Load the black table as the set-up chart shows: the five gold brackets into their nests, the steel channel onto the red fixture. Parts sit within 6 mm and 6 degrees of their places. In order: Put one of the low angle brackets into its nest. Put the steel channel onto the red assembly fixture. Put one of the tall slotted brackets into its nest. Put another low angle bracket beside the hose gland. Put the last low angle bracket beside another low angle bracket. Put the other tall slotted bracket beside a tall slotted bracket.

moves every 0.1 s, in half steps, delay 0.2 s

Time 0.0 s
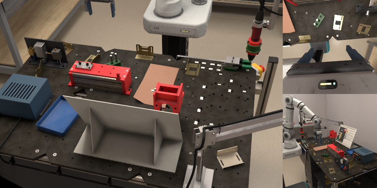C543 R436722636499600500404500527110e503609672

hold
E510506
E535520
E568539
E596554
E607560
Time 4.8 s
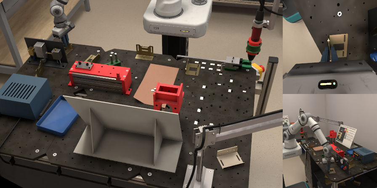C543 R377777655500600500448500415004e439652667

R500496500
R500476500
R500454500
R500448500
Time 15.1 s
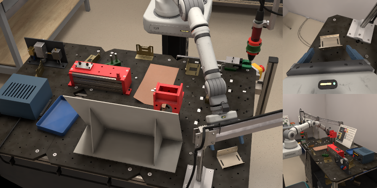C543 R566771462516571431402500478110e540691585

R505518483
R504512488
R503506490
R502504495500500500460
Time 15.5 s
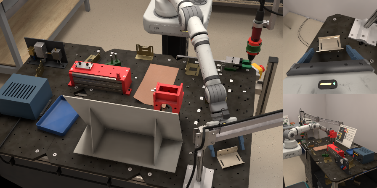C543 R567776457516571431403500478110e540702583

R501502497500500500460
R500500500500500500460
R500498500500500500460
R500498500500500500460
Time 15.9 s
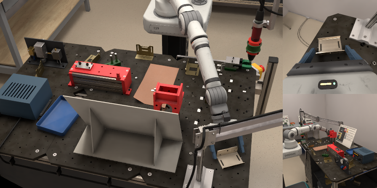C543 R567777456516571431403501478098e541707583

R500498500500500500490
R500494500500500500490
R500476500500500500490
R500458500
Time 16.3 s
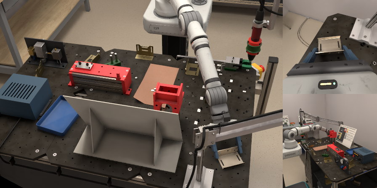C543 R567777456516571431403501478086e541707583

R501452502
R499462503
R500474500
R500484500
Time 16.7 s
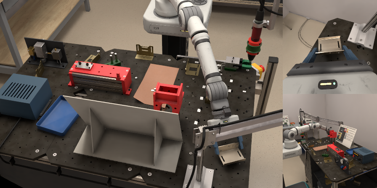C543 R567770456516571431403501478086e540701583

R500492500
R500496500498500501500
hold
hold
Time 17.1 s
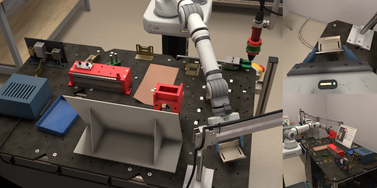C543 R567767456516571431403501478086e540698584

R497494514
R491488529500502500500
R484480549502506499500
R481480564506512500500
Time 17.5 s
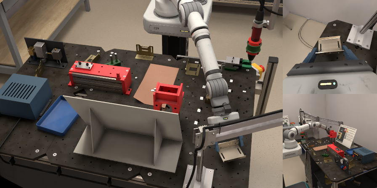C543 R567767458516571431403500478086e540696584

R480480567508518499500
R481482564508520499500
R479486559506522500500
R479486559507524502500
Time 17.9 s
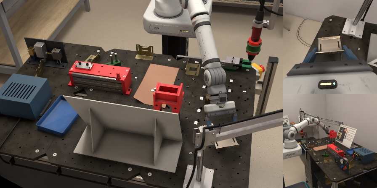C543 R563763470510573432401502487086e540676588

R478486563507526502500
R476486568506528500500
R472488581504532501500
R468490593505538502500
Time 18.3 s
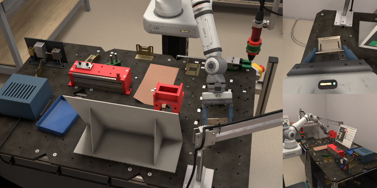C543 R559761481500576435400501502086e542663594

R463494607503542503500
R460502617501546504500
R457514620498548505500
R459524620496550506500
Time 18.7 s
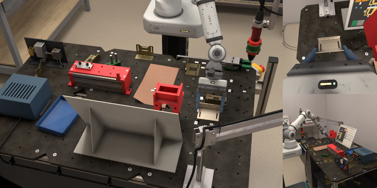C543 R552759503481578440405501530086e544651601

R459532615492548507500
R461536610490544508500
R466536593492534507500
R474532575493524505500
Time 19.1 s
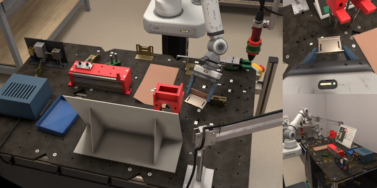C543 R543764527460574447420500560086e548645608

R482528556497514503500
R488526538
R493528522
R495530510
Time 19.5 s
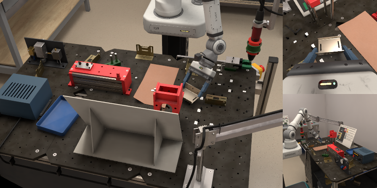C543 R539771542450571451430500571086e552646608

R499524504
R500516500500502500524
R500508500
hold
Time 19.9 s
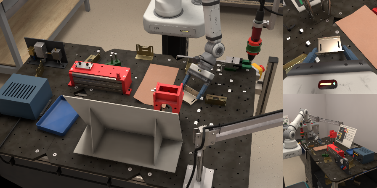C543 R538776544450571451430500572086e553649606

hold
hold
hold
hold
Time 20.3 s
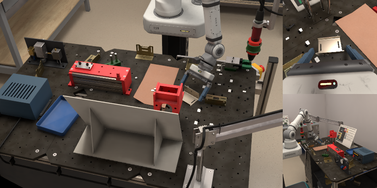C543 R538777544449571452431500572110e553650605

hold
R513480512
R522464520500500500480
R522464513501506496500
R512476498500516489500
R503488486502532482500
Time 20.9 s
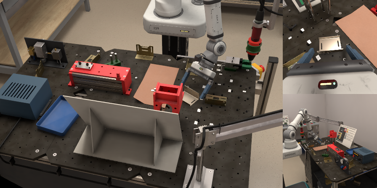C543 R540774546450571451431500572110e554647608

R499492485504542477500
R498496488506550475500
R498496488506556476500
R497496486507564478500
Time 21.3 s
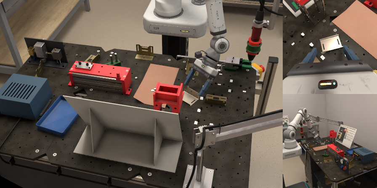C543 R541770544449578463447506584090e552645609

R497494486508568482500
R497494486508572486500
R499492485508574493500
R499492485510574498500
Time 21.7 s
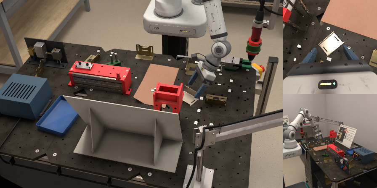C543 R541769542451586485483507598090e549648605

R498490488512574504500
R498490488512568509500
R498490488509560512500
R498492488507544512500
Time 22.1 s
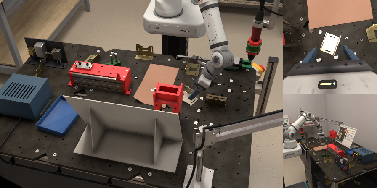C543 R540767538456588520541500591090e546659597

R498492488505530509500
R498494490504516505500
R497496492
R499500498501502502500
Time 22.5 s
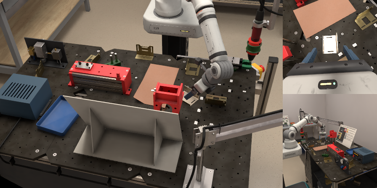C543 R540766536460583538568500573090e544671591

hold
R500500500
hold
R499502503
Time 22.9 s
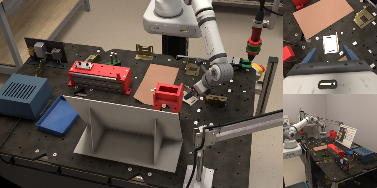C543 R540765535460582541572500569090e544673590

R493516511500498500500
R487532522
R482542526500498500500
R479542525
R482538520
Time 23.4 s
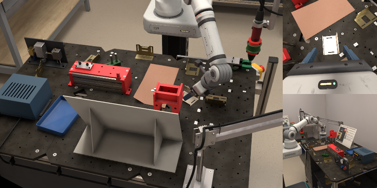C543 R539768537460582541571500570090e544673590

R485532516
R490522512
R495514508500500500460
R497506503500500500460
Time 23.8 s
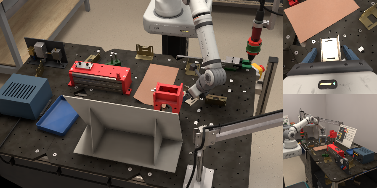C543 R535777541460582541571500570090e542673590

R498502501500500500460
R500498500500500500460
R500498500500500500460
R500498500500500500460
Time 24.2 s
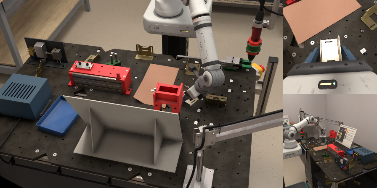C543 R534779542460582541571500570074e542674589

R500496500500500500490
R500478500500500500490
R500458500500500500490
R500454500
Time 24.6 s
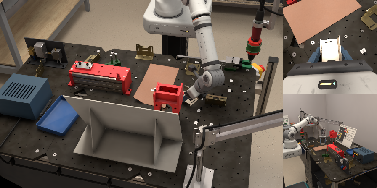C543 R534778542460582541571500570064e542673589

R501462502
R500474500
R500484500
R500492500
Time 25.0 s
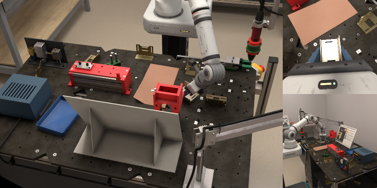C543 R534770542460582541571500570064e541668591

hold
hold
R503488501499496485500
R503476501497492467500
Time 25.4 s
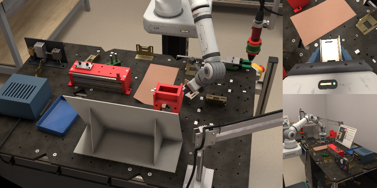C543 R534768542460582541571500570064e541667592

R503470501492486450500
R503472503488482438500
R505474502485480435500
R504476505483480436500
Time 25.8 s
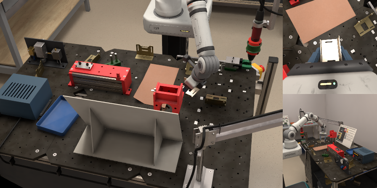C543 R534765542475589537566488574064e536659595

R498482507482480439500
R495488508481480443500
R494494507481482449500
R495500508481486454500
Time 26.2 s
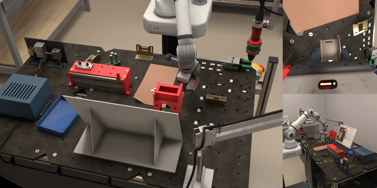C543 R535761543513596525544472585064e525647601

R496504506480488458500
R496506506482488462500
R498506505481488465500
R499508504481490466500
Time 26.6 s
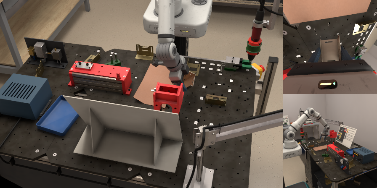C543 R534760545542590515524473593064e515645603

R499506504482492468500
R499506503483492470500
R499506503481492473500
R499506503481494473500
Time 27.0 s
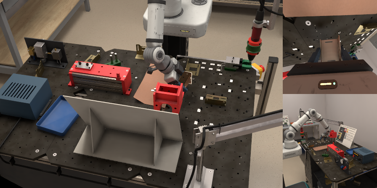C543 R534762545559580508513480597064e508647602

R499508503484494474500
R501508502485494476500
R499514503487496481500
R497518503489498487500
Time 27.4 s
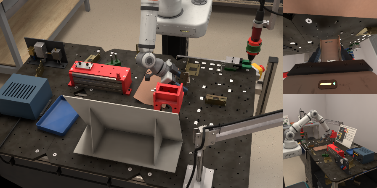C543 R534763546574567502505491599064e502652600

R499524504495498491500
R501526502
R500524500
R498516501500500500526
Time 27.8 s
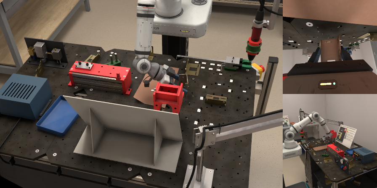C543 R533767546582557499501500600064e499657598

hold
hold
hold
hold
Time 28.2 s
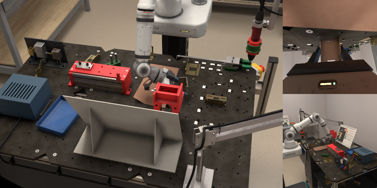C543 R533771546582557499501500600064e498660596

hold
hold
hold
hold
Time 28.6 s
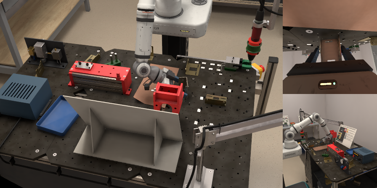C543 R533771546582557499501500600079e498660596

hold
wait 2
R504494501500500517500
R506488500500500534500
R509484501500500553500
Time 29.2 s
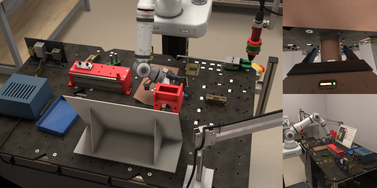C543 R533771546582558499501500600090e498660596

R503490503503500565500
R500490500501500572500
R498490501501498572500
R500488500501498566500
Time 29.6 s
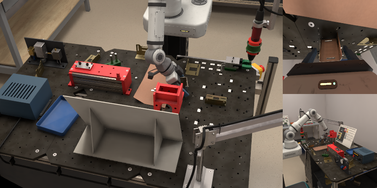C543 R534769547553585500501499600090e509648602

R499490498500500558500
R501492497501500555500
R502494499501500555500
R504496501502500559500
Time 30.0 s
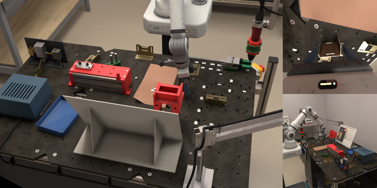C543 R534767546512599500501500600090e523640608

R504498501502500563500
R503500501502500570500
R504498501502500574500
R506498500501500572500
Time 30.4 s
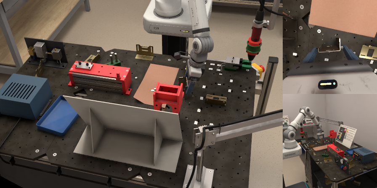C543 R535766546470595501501500600090e537641607

R506498500500498564500
R504500501501500549500
R507500502500500534500
R507502502501500519500
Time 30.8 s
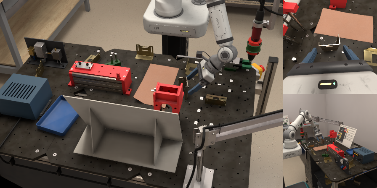C543 R537766546430571501501500600090e553653603

R507504502500500511500
R504502501
R501502502501500502500
hold
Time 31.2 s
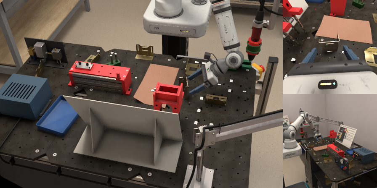C543 R538766546421562501501500600090e558660601

hold
R487510498
R474518499
R470520500
